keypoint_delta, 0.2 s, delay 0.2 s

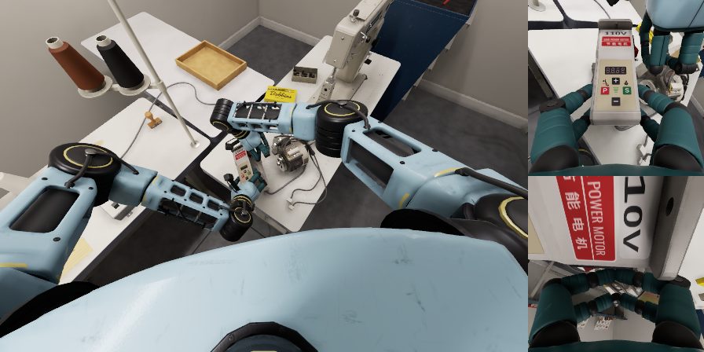R 5 582 380, 52 85 4, -22 9 97, 0, tips 19 -6 108, 19 6 108, -19 11 108, -19 -11 108. L -49 592 267, 9 58 81, 86 -46 23, 49, tips 18 31 131, 19 -33 131, -19 -33 131, -19 31 131. Base. Head -12 65. Camera 715, 0 90 43, 100 0 0

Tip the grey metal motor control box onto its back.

R499502501500499497500499497t500506495i500487485m500486488r500514488 L500499498487504499513491507t500477493i500535488m500535488r500466488 B500500500
